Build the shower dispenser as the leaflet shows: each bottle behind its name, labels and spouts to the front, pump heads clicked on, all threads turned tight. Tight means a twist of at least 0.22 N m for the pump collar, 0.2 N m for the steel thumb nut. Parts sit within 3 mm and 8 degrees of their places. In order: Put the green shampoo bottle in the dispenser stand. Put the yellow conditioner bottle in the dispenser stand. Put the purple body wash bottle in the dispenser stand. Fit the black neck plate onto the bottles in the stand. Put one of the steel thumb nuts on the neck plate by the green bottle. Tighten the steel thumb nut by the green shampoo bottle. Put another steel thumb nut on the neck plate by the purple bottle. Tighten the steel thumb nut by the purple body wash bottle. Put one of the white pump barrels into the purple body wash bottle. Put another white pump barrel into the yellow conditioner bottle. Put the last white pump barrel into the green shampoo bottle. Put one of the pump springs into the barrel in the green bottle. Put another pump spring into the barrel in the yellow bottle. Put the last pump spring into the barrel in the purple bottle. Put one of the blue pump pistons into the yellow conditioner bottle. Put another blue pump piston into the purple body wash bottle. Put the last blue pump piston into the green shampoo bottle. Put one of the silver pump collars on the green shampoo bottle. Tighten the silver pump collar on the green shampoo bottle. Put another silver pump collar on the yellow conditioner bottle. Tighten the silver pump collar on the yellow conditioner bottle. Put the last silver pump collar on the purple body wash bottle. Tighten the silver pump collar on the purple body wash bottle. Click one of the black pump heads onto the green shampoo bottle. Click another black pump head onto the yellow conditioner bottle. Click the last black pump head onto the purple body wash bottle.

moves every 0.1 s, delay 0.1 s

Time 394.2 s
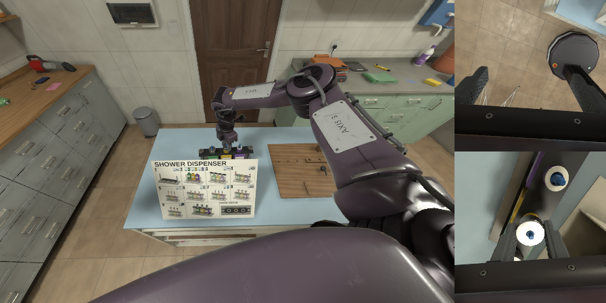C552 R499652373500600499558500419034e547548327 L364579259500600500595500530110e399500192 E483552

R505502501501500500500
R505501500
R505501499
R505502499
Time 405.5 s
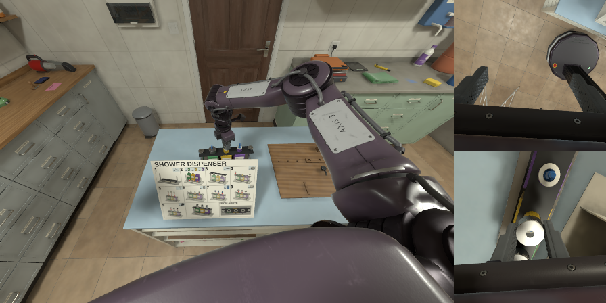C552 R498649373507600504545500411034e544547326 L364579259500600500595500530110e399500191 E483552

R501502497500518500500
R501502496499518500500
R502502497499518500500
R503502497500518500500
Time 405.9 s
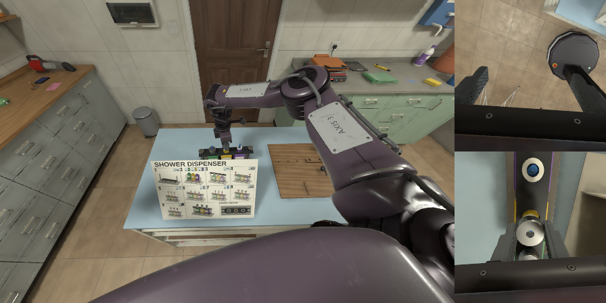C552 R498649372508600501519500402034e544549326 L364579259500600500595500530110e399500191 E483552

R503502497500518500500
R504502498500508500500
R503502499500492500500
R502501500500484501500
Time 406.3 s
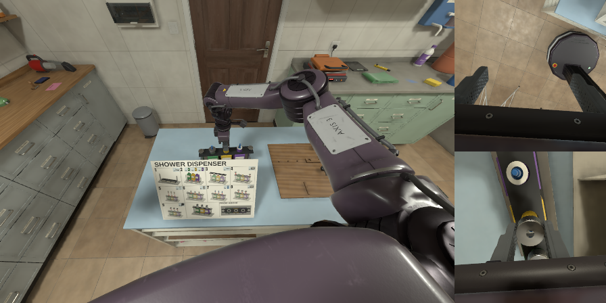C552 R498649372508600500499500400034e544550326 L364579259500600500595500530110e399500191 E483552

R501501500500482501500
R502502500500481500500
R501501500500481500500
R500501500500481500500
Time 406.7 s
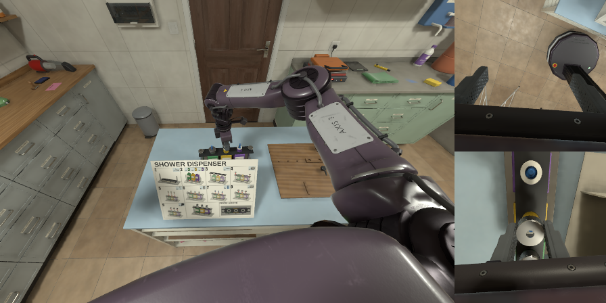C552 R498649373508600502523500403034e544549326 L364579259500600500595500530110e399500191 E483552

R499501500500481500500
R500502499500482500500
R502502498500482500500
R502502498500487501500
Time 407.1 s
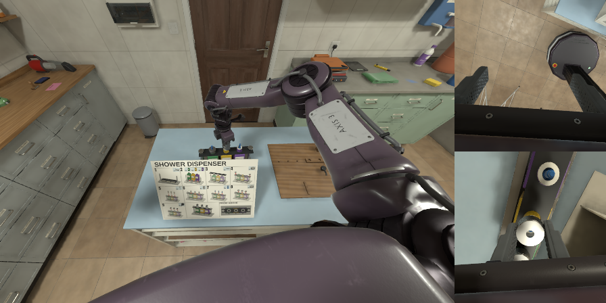C552 R498649373507600504552500414034e544546326 L364579259500600500595500530110e399500191 E483552

R502502498499494501500
hold
hold
R501502499500500500500
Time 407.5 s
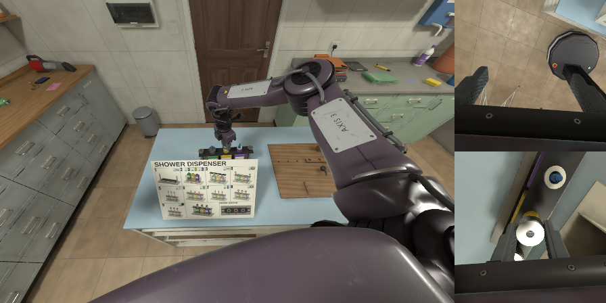C552 R498649373506600504559500419034e545546326 L364579259500600500595500530110e398500191 E483552

R501501499500505500500
R502502499500513500500
R501502499500517500500
R501502499500518500500
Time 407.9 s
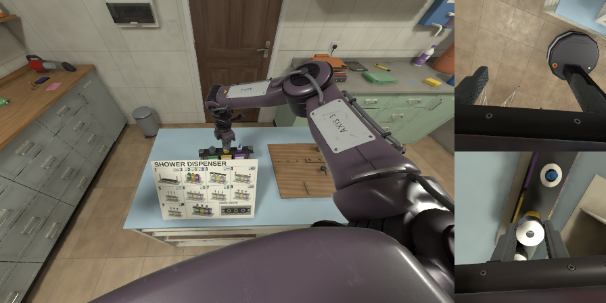C552 R498649373507600504548500412034e544547326 L364579259500600500595500530110e399500191 E483552

R500502498500518500500
R501501497500518500500
R501502496500518501500
R502502496500519501500
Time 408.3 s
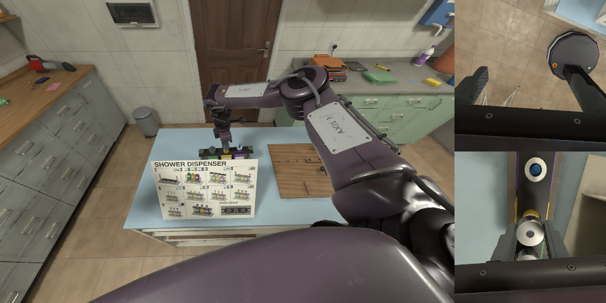C552 R498649372508600502519500402034e544549326 L364579259500600500595500530110e399500191 E483552

R504502497500518500500
R504501497500518500500
R503501498500507500500
R503502500500492500500
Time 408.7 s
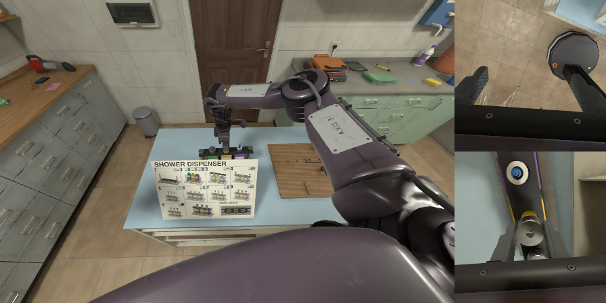C552 R498649372508600500497500400034e544551326 L364579259500600500595500530110e399500191 E483552

R503502500500484500500
R502501500500482500500
R501501501500481500500
R500501501499481500500
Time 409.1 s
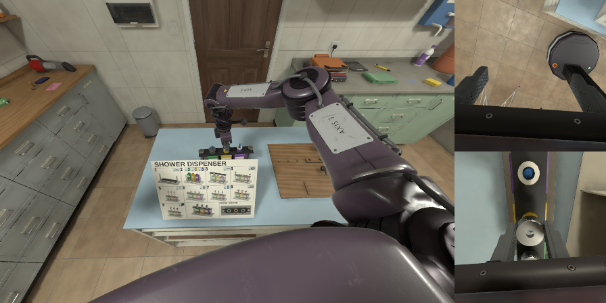C552 R499650373508600502520500402034e545550326 L364579259500600500595500530110e399500191 E483552

R500501500499482500500
R499501500500482501500
R500502499500481501500
R502502498500481500500
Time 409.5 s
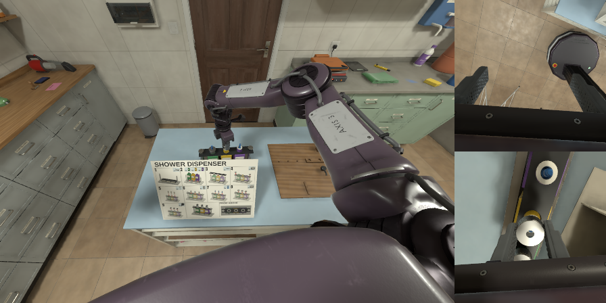C552 R498649373507600503546500411034e544548326 L364579259500600500595500530110e399500191 E483552

R503502498500487500500
R503502498500494500500
hold
hold
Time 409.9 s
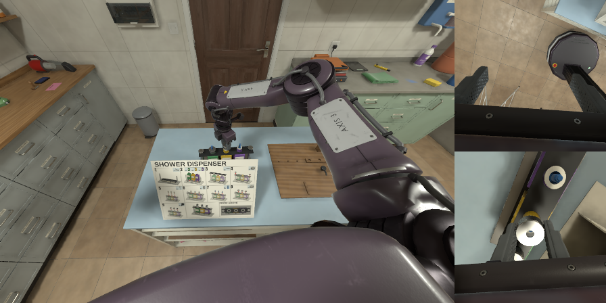C552 R498649373507600505559500419034e545546326 L364579259500600500595500530110e399500191 E483552

hold
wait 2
R502503498
R501502498
R500502499
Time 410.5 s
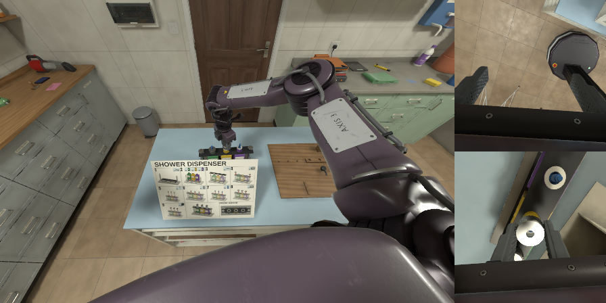C552 R498649373507600505559500419034e545546326 L364579259500600500595500530110e399500191 E483552

R501502500
R503502500
hold
R503502499
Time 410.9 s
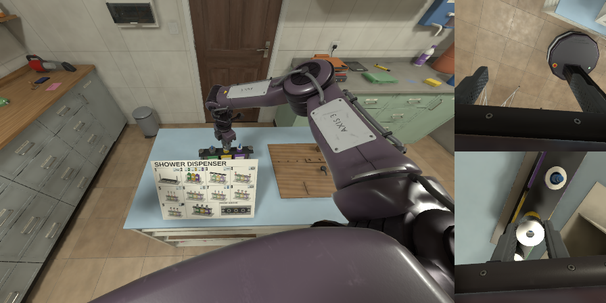C552 R498649373507600505559500419034e545546326 L364579259500600500595500530110e399500191 E483552

R503502497
hold
R501502497
R499502498
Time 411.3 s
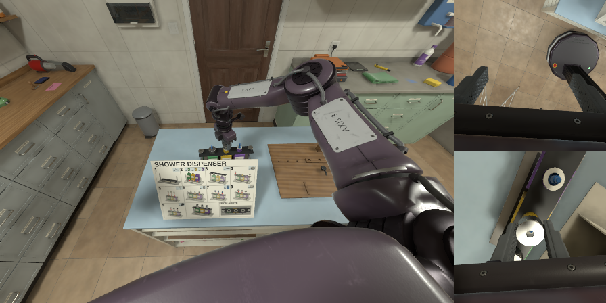C552 R499650373507600505559500419034e545546326 L364579259500600500595500530110e398500191 E483552

R500502498
R502502498
hold
hold
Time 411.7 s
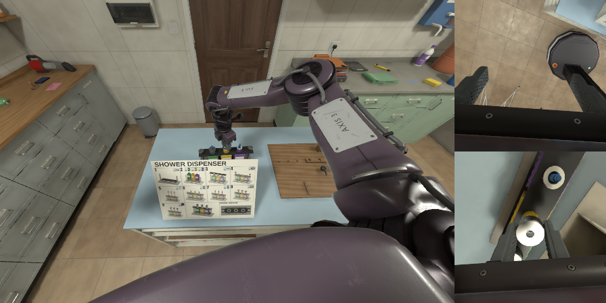C552 R498649372507600505559500419034e545546326 L364579259500600500595500530110e399500191 E483552

hold
hold
R500502498
R499502499
R499502499
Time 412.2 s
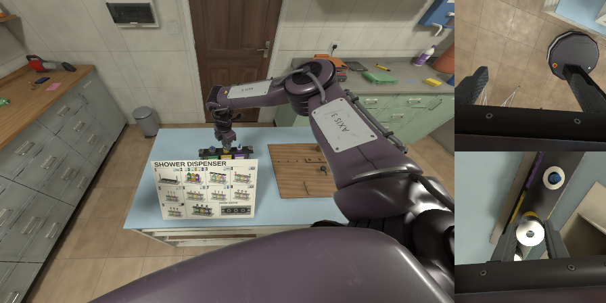C552 R498649372507600505559500419034e545546326 L364579259500600500595500530110e399500191 E483552

R500503499
R501503500
R502502500
R502502500
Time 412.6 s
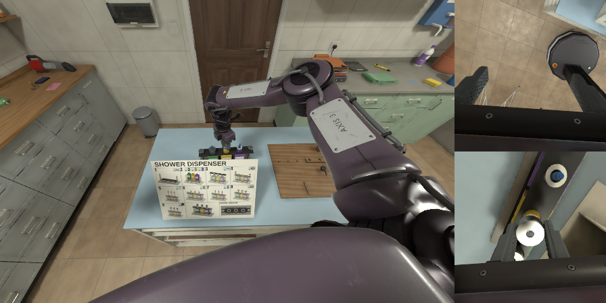C552 R498649373507600505559500419034e544546326 L364579259500600500595500530110e399500192 E483552

R503502500
R503503500
R503502499
hold
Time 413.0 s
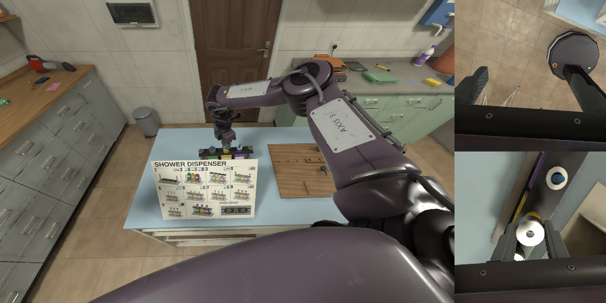C552 R498649373507600505559500419034e544546326 L364579259500600500595500530110e399500191 E483552

R503502498
hold
R502502498
R501502498
